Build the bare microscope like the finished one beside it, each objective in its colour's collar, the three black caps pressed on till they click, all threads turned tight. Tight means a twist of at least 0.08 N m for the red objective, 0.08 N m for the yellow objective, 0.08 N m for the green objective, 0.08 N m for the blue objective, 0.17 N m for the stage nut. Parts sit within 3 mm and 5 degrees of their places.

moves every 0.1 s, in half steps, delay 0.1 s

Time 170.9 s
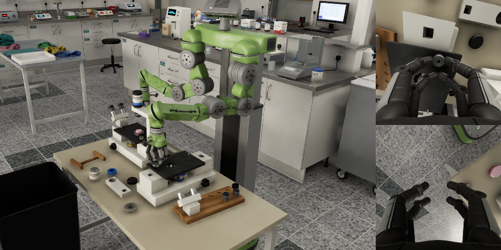C522 R432712820500600500504500400035t518474646i518525647m482525647r482474647e493661774 L467697622500600500434500575018t519517646i518483646m482494646r482506646e533643662

L506500493500550500500e498502496
Le497502499
hold
hold
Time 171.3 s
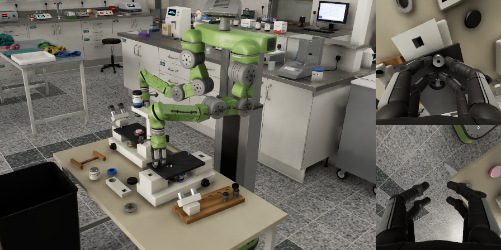C522 R432712820500600500504500400035t518474646i518525647m482525647r482474647e493661774 L468697620500600500473500596018t519517646i518483646m482494646r482506646e533643661

Lt500496498i500506498m500506497r500494497
Lt500501500i500501500m500501500r500499500
Li500499500m500499500r500501500
Lt500501500i500498500m500498500r500502500
Lt500502500i500498500m500498500r500502500
Lt500503500i500497500m500497500r500503500
Lt500506500i500494500m500489500r500511500
Lt500504500i500496500m500486500r500514500
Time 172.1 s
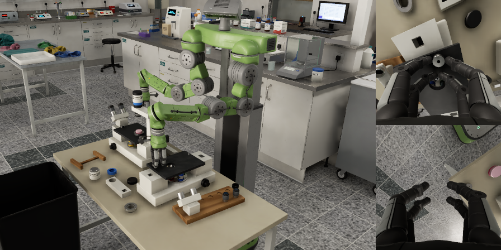C522 R432712820500600500504500400035t518474646i518525647m482525647r482474647e493661774 L468698620500600500472500596025t519521646i518480646m482491646r482509646e533643661

Lt500501500i500499500
Lt500498500
L502500504500474500500
L498500510500426500500
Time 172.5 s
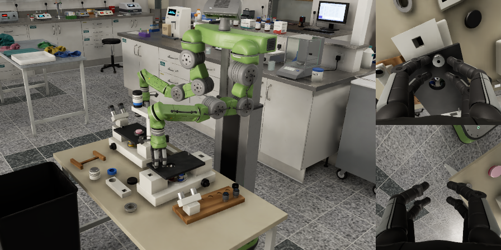C522 R432712820500600500504500400035t518474646i518525647m482525647r482474647e493661774 L468698620500600500472500596031t519524646i518477646m482478646r482522646e533643661

L493500514500390500500
L489498514500376500500
L485498511500374500500
L484500507500374500500
